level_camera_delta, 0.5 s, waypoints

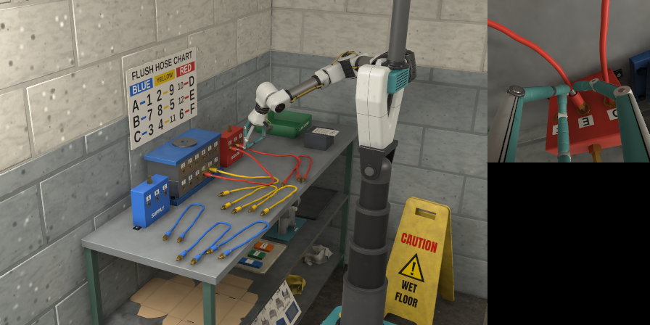R 19 948 2488, -29 92 27, -95 -25 -18, 5, tips 0 -3 197, 10 8 198, -6 -9 195. Base. Camera 1027, 0 38 93, 100 -1 0

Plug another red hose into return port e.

R491493503497499496555t500533483i455471471m540490476 B500500500
